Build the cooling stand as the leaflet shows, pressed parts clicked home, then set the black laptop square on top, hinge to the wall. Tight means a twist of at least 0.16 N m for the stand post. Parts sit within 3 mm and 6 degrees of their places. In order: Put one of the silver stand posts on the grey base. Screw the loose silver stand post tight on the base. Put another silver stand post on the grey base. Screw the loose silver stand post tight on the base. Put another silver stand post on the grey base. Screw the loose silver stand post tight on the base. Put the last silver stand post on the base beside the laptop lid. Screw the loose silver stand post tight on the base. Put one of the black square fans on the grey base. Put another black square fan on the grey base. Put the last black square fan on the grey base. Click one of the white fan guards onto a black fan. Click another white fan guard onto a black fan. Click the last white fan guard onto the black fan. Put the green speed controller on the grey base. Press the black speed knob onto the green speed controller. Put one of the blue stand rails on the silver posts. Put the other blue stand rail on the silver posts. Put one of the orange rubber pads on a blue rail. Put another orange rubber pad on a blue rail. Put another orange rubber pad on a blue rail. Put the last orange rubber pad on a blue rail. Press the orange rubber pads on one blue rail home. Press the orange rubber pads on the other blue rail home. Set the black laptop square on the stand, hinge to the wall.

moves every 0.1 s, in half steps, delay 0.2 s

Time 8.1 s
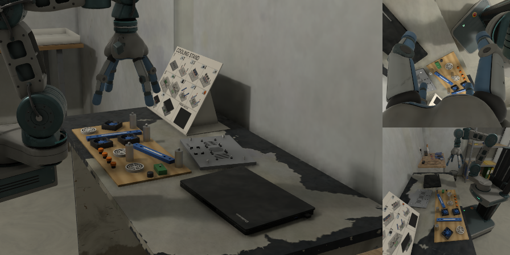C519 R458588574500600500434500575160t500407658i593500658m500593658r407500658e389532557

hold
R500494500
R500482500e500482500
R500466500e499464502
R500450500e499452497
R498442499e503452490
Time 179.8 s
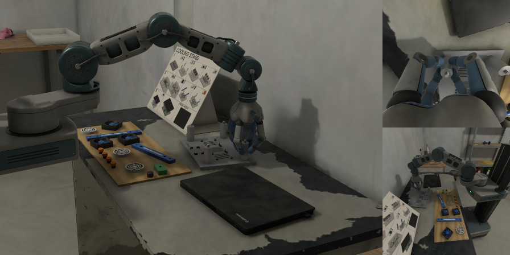C519 R543650638500600500426500568021t500480656i521500657m500520657r481500657e478555631

R500496500500608500500
R499498502500608500500e492510504
R499498502500610500500
R499498502500610500500
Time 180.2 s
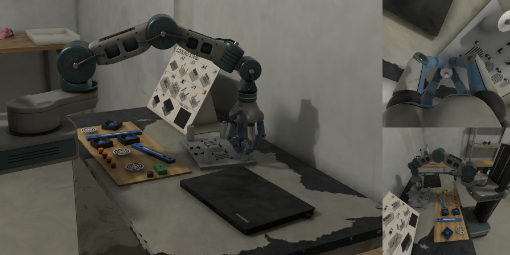C519 R543650638500600499496501600020t500480656i520500657m500520656r481500657e477557632

R499498502500608500500
R499498502501608498500
R499498502500608500500e495510503
R501498503500608500500
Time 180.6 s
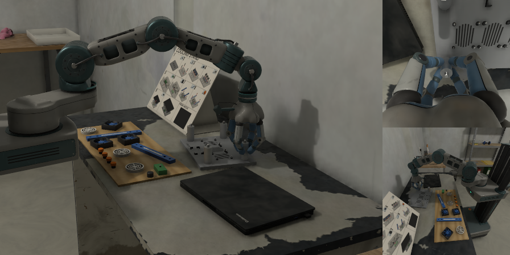C519 R543650638500600500568500573020t500480656i520500657m500520656r481500657e476558632

R501498503500608500500
R501498503499608497500
R501498503500610500500e493508502
R501498503501610498500
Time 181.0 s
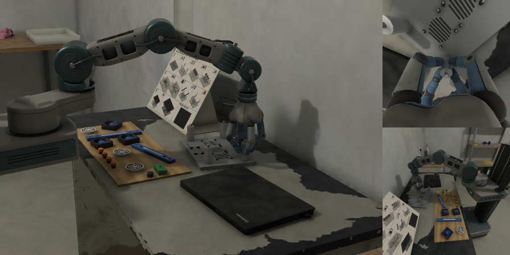C519 R543650638500600500600500504020t500480656i520500657m500519656r481500657e476559633

R501498503501608498500
R501498503501608498500
R501498503500608500500e499510502
R501498503500608500500
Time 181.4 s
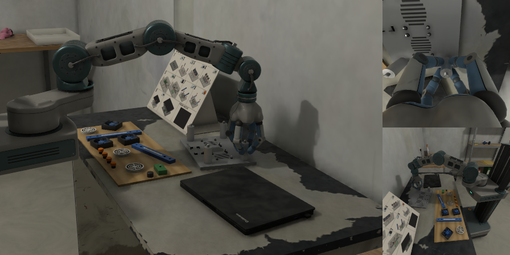C519 R543650638500600500573500432020t500480656i520500657m500520656r481500657e475561633

R501498503499608497500
R501498503499610497500
R501498503501610498500e499510502
R502498501500608500500
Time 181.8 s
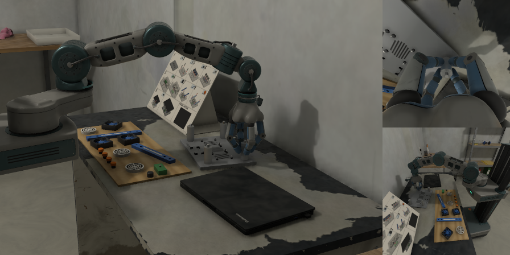C519 R543650638500600499504499400020t500480656i520500657m500520656r481500657e475562633

R502498501500608500500
R502498501501608498500
R502498501499610497500e492508504
R502498501498602499500
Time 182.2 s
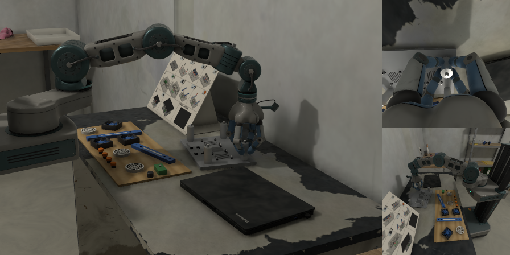C519 R543650638499600500432499427020t500480656i520500657m500520656r481500657e474563633

R502498501500566500500
hold
hold
hold
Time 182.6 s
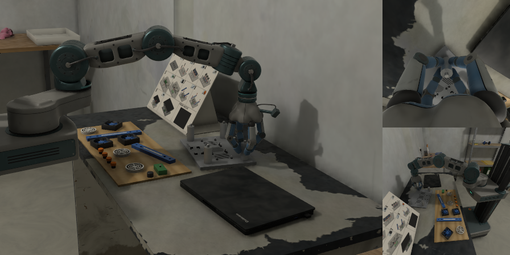C519 R543650638499600500403499477020t500480656i520500657m500520656r481500657e474565634

R502498501500494500500t500504498i491500496m500492496r509500496
R502498501500482500500t500499500i501500500m500499500r501500500
R502498501500446500500t500498500i502500500m500502500r498500500
R502498501500412500500t500496500i504500500m500504500r496500500
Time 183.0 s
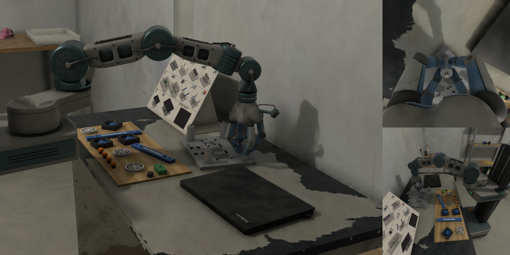C519 R543650638499600500403499474021t500480656i521500657m500520657r481500657e474565634

R501498498500394500500e500496500
R499500497500390500500t500498500
R498500499502390501500r497500500
R500500500502392501500t500499501i501500500m500502500r497500500
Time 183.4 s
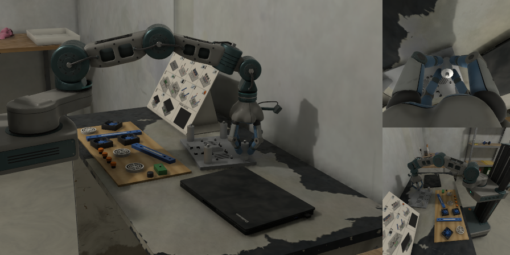C519 R543650638500600499436499423029t500476656i525500657m500524657r477500657e474563634

R501500498500392500500t500498501i502500500r497500500e498498499
R500500500500392500500t500498501
R499500502499392502500t500498501
R500500500499390502500m500501501
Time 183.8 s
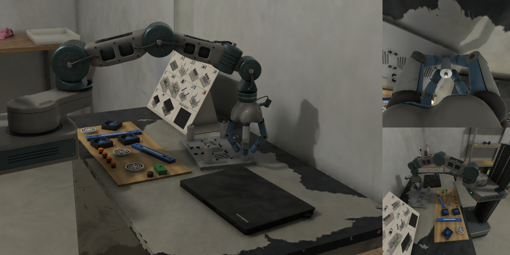C519 R543650638500600500509500400032t500475657i526500657m500526657r474500657e475562633

R498500499500390500500
R500498500500392500500e500494500
R500498500500392500500
R500500500499392502500
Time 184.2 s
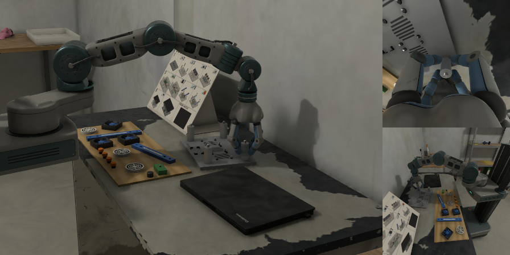C519 R543650638500600500577500437034t500473658i527500657m500527658r474500657e475560633

R500500500499392502500e504498499
R500500500499390502500
R500500500500390500500
R500498500502392501500
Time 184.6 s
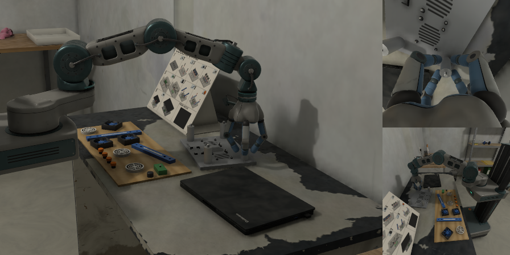C519 R543650638500600499600500510035t500473658i527500657m500527658r474500657e476559633

R500500500502392501500e501498496
R501500498500392500500
R500500500500392500500
R500498500500392500500
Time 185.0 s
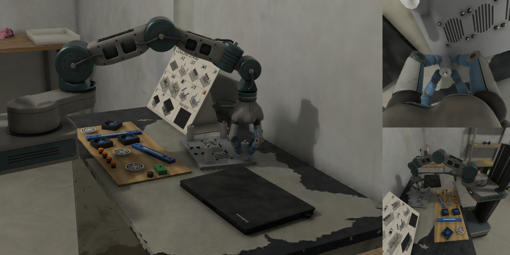C519 R543650638500600500563500577035t500473658i527500657m500527658r474500657e476558632

R500500500499390502500
R500500500498390499500e504494501
R500500500500392500500
R500498500500392500500
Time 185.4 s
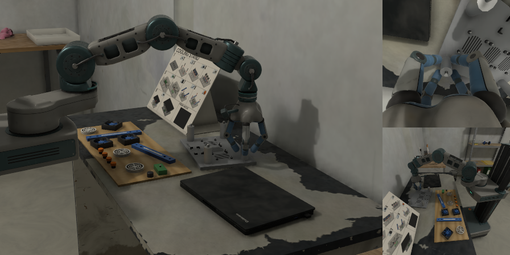C519 R543650638499600500490500599035t500473658i527500657m500527658r474500657e477556632

R500498500500392500500e500496500
R500500500500392500500
R497500501500392500500
R500500500500398500500
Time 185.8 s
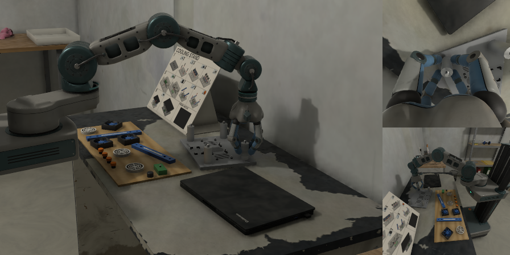C519 R543650638500600500423500563035t500473658i527500657m500527658r474500657e478555631

R500500500500434500500
R500498500500474500500
hold
hold
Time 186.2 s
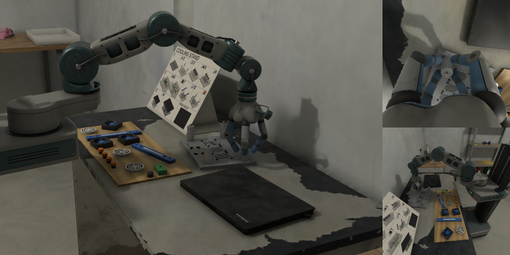C519 R543650638500600500400500510035t500473658i527500657m500527658r474500657e478553631

hold
R500500500500506500500t500511500i489500501m500488500r511500501
R500500500500518500500
R500500500500552500500t500502499i497500500m500497499r502500500
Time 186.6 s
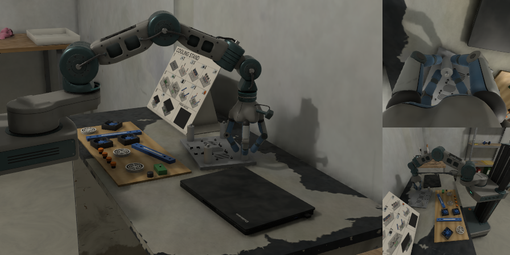C519 R543649638500600500400500510034t500474658i527500657m500527658r474500657e478553631

R500500500500588500500t500503497i495500496m500493495r504500496
R500502500500606500500t500508495i488500492m500486492r511500493e494512504
R499500502500608500500t500512494i483500490m500481490r517500490
R499498502498608499500r515500492
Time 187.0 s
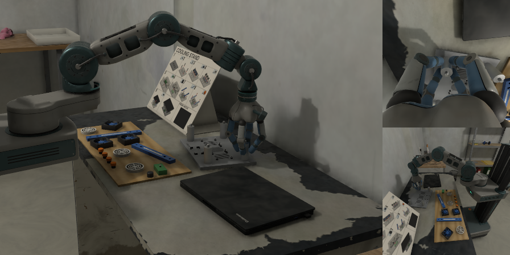C519 R543650638500600500415500552022t500480657i521500657m500521657r479500657e478555631

R499498502500608500500i484500492m500483491
R499498502501610498500e494510504
R499498502500610500500
R501498503500608500500
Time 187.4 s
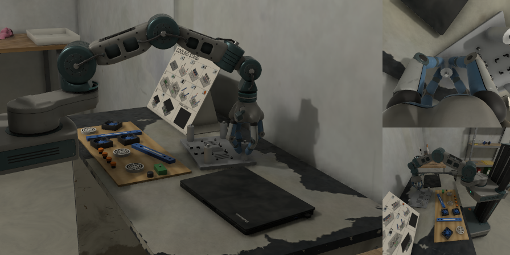C519 R543650638500600500476500597020t500480656i520500656m500520657r481500656e477556632

R501498503500608500500
R499498502498608499500
R501498503498608499500e494510506
R501498503501608498500
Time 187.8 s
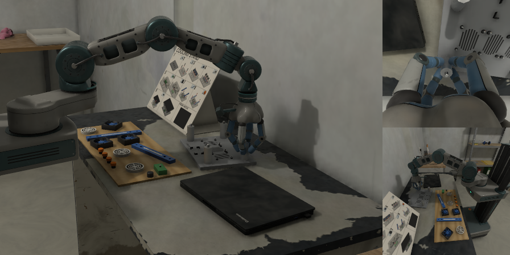C519 R543650638500600500552501585020t500480656i520500656m500520657r481500656e477558632

R501498503501610498500
R501498503501610498500
R501498503500608500500e497508501
R501498503500608500500
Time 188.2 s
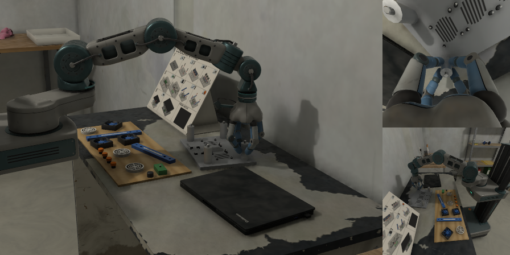C519 R543650638500600499597500523020t500480656i520500656m500520657r481500656e476559633

R501498503501608498500
R501498503501608498500e493508502
R501498503501608498500
R501498503500608500500
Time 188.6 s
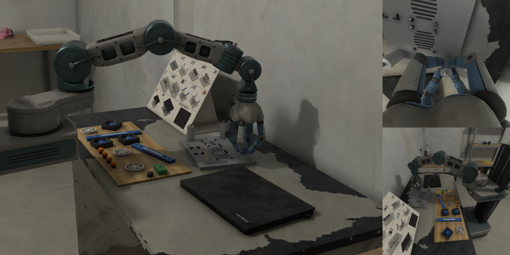C519 R543650638500600500585500448020t500480656i520500656m500520657r480500656e475561633

R501498503500610500500
R501498503498610499500e496508505
R502498501499608497500
R502498501501608498500
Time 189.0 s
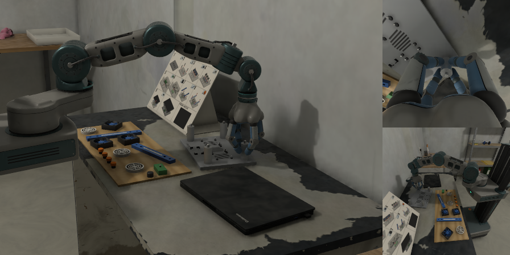C519 R543650638499600500523500403020t500481656i520500656m500520657r480500656e475562633

R502498501501608498500
R502498501500610500500e496508501
R502498501500610500500
R502498501500608500500
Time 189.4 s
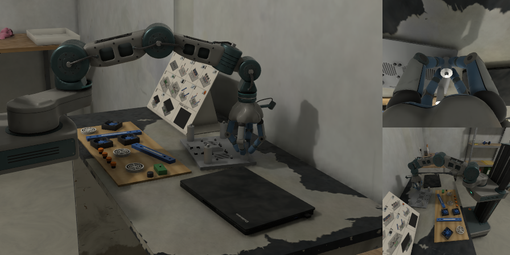C519 R543650638500600500448500415020t500481656i520500656m500520657r481500656e474563633

R502498501498602499500
R500498500498566499500
hold
hold
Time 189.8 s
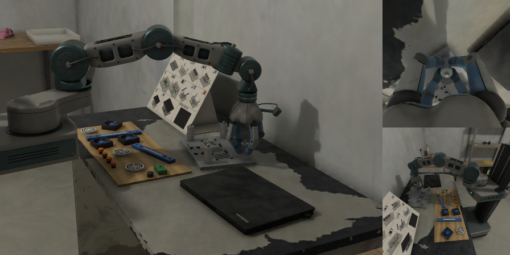C519 R543650638499600499404499472020t500481656i520500656m500520657r481500656e474564634

R500498500500500500500t500506498i490499495m500488495r509499496
Ri490499495r509499496e496504501
Ri490499495r509499496
Ri489499495m500488494r509499496
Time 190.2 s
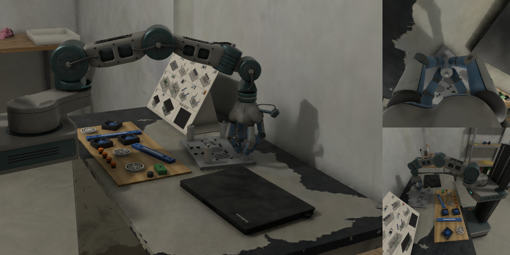C519 R543650638500600499403500477021t500480657i521500657m500520657r480500656e474564634

hold
R500498500500496500500t500503499i495500498m500494497r505500498
R502498501500492500500t500499500i501500500m500500501r501500500
R502498501500468500500t500498500i502500500m500502500r498500500
R500500500500430500500t500496500i504500500m500504500r496500500
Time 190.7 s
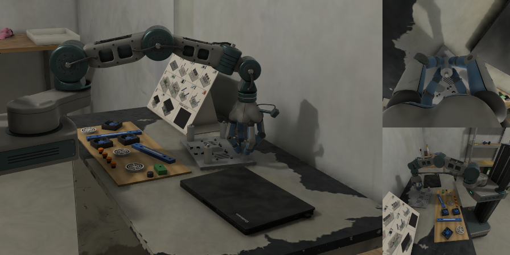C519 R543650638500600499403500475022t500480657i521500657m500521657r480500657e474565634

R500500500500402500500t500496500r496500500e502498501
R498500499502392501500r497500500
R500500500502390501500t500497500m500502500r498500500
R501500498500392500500i501500500m500502500r498500500
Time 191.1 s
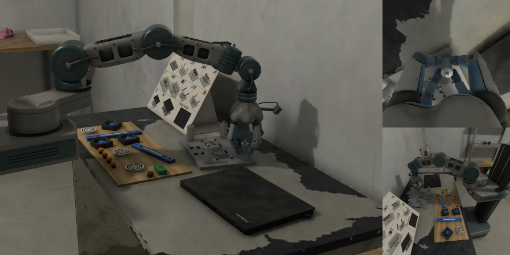C519 R543650638500600499429500430030t500476657i525500657m500525658r476500657e474564634

R500500500500392500500e500496500
R498500499499390502500r498500501
R500500500499390502500i501500501
R502500501500392500500
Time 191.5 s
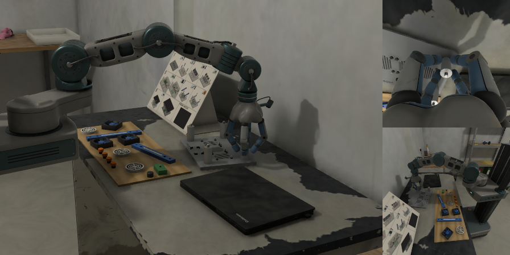C519 R543650638500600500500500400034t500474657i526500657m500526658r474500657e475562633

R500500500500392500500i501500500e500494500
R498498499500392500500
R500498500500392500500
R500498500499392502500e502498501
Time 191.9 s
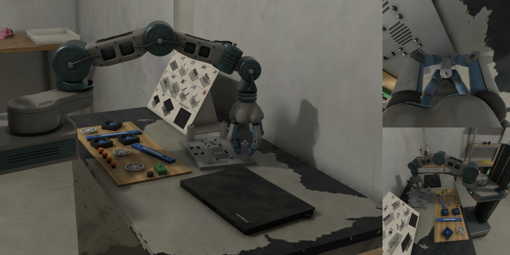C519 R543650638500600499571499429034t500474657i527500658m500527658r473500658e475561633

R500500500499392502500
R499500502499390502500
R500500500502390501500
R501500498502392501500
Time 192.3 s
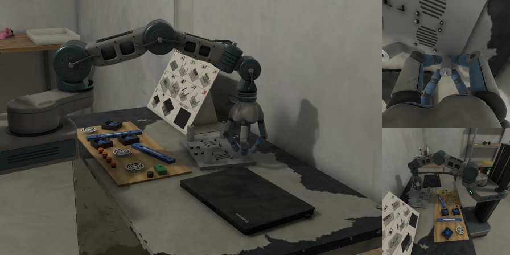C519 R543650638500600499600500499034t500474657i527500657m500527658r473500658e476559633

R500498500500392500500e500498500
R500500500500392500500
R500500500500392500500
R501500498500392500500
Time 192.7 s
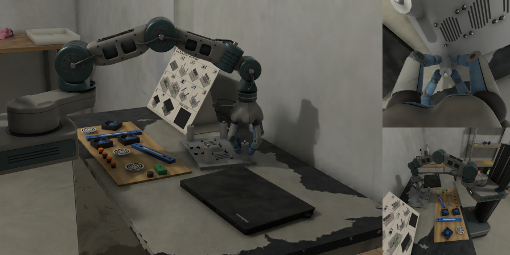C519 R543650638500600500571500571034t500474657i527500657m500527658r473500658e476558632

R500498500499392502500
R499498502500392500500e500496500
R500500500500392500500
R498500499500390500500
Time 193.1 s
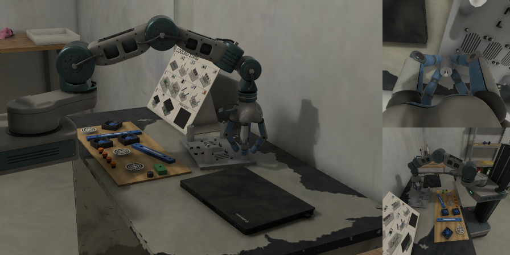C519 R543649638500600500500500600034t500474657i527500657m500527658r473500658e477557632

R500500500500390500500
R501500498500392500500
R500498500500392500500
R500498500500392500500e500496500
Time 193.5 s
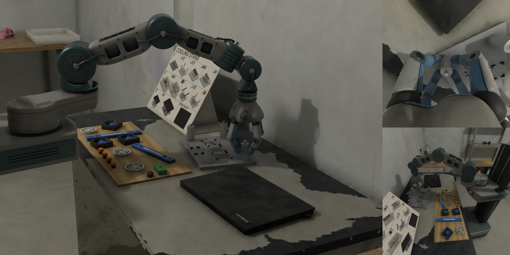C519 R543650638500600500429500571034t500474657i527500657m500527658r473500658e478555631

R500500500500416500500
R499500502500456500500
hold
hold
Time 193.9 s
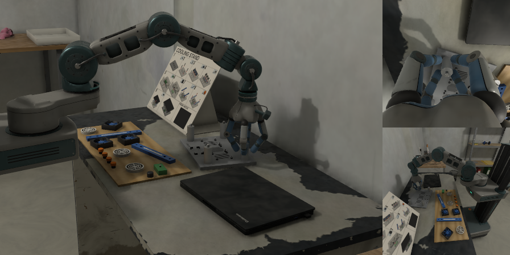C519 R543649638500600500401500512034t500474657i527500657m500527658r473500658e478554631

hold
R500500500500506500500t500505501i495500501m500494500r507500500
R500500500500518500500t500511501i489500501m500489500r511500500
R500500500500552500500t500501500i497500499m500496499r504500499
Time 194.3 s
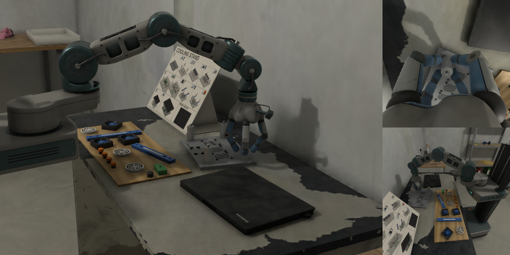C519 R543649638500600500401500511034t500474657i527500657m500527658r473500658e478554631

R500500500500588500500t500505497i491500496m500490496r510500496
R500500500500606500500t500508494i485500491m500484491r514500492
R500500500498608499500t500511495i482500491m500482491r518500491e494512506
R500498500498608499500
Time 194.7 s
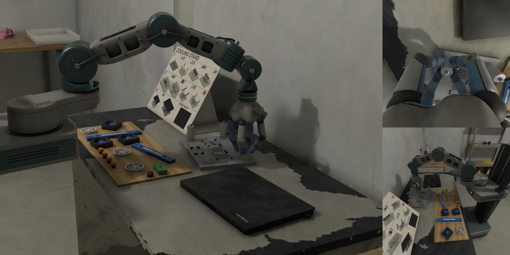C519 R543650638499600500415500553022t500479657i522500657m500520657r481500657e478555631

R500498500501610498500r516500492
R500498500501610498500
R500498500500608500500
R499498502500608500500e496512505
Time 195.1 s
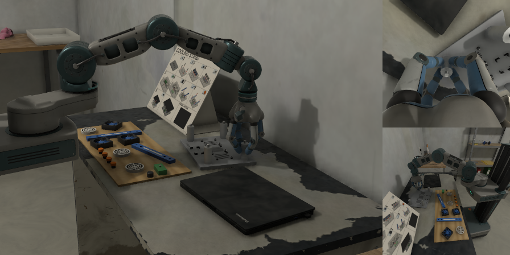C519 R543650638500600500477500597020t500480656i521500657m500519657r482500657e477556632

R499498502500608500500
R499498502500610500500
R499498502500610500500
R499498502500608500500
